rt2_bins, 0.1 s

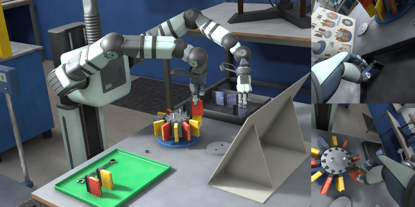R 521 19 151, 7 -17 -98, -53 83 -18, 7, tips 13 30 105, 18 50 104, 3 49 102, -8 34 56. L 583 257 64, -6 8 -99, -55 83 10, 16, tips 12 -26 104, 20 -55 105, 5 -56 105, -9 -36 47. Base. Camera 1416 -1276 784, -60 71 -37, 79 61 -9

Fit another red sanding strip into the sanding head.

0 128 128 128 128 128 128 255 128 128 128 128 128 128 128 128 128 128 128 128 128 128 142 128 128 128 174 128 128 128 128 128 128 128 128 128 128 129 129 128 128 128
